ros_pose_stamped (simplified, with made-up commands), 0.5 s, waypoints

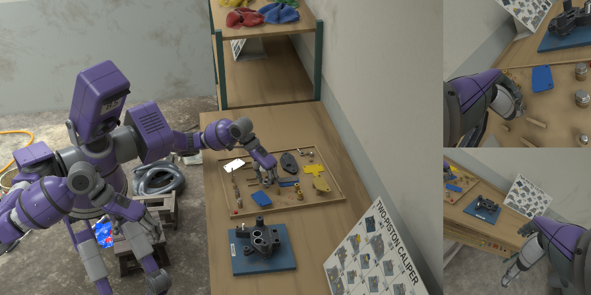R 481 -54 1089, 0 1 -100, 67 74 1, 96, tips 15 -12 123, 21 106 124, 4 106 125, -13 107 122. L 288 532 858, 3 1 -100, -95 -31 -3, 19, tips 15 -29 124, 23 -62 125, 6 -63 125, -10 -40 63. Base. Camera 1479 -371 2014, -71 43 -55, 56 83 -7
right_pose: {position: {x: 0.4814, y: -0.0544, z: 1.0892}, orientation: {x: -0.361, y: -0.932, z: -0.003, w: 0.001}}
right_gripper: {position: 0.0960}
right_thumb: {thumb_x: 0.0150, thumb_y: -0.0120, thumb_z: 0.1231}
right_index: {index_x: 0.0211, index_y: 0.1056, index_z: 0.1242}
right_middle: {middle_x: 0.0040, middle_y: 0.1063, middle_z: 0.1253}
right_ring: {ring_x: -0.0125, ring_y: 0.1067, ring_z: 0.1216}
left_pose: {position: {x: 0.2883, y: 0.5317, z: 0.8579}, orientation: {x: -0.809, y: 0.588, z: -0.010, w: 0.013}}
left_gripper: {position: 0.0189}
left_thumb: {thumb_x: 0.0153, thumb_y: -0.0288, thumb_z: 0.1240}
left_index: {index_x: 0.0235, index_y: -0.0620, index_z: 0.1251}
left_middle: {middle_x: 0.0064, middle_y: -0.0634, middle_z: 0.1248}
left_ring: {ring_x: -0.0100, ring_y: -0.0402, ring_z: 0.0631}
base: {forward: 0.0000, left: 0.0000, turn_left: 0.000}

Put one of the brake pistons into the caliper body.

left_pose: {position: {x: 0.2883, y: 0.5316, z: 0.8777}, orientation: {x: -0.809, y: 0.588, z: -0.010, w: 0.013}}
left_gripper: {position: 0.0031}
left_thumb: {thumb_x: 0.0157, thumb_y: -0.0419, thumb_z: 0.1210}
left_index: {index_x: 0.0223, index_y: -0.0550, index_z: 0.1238}
left_middle: {middle_x: 0.0057, middle_y: -0.0561, middle_z: 0.1231}
left_ring: {ring_x: -0.0100, ring_y: -0.0413, ring_z: 0.0584}
base: {forward: 0.0000, left: -0.0001, turn_left: 0.000}
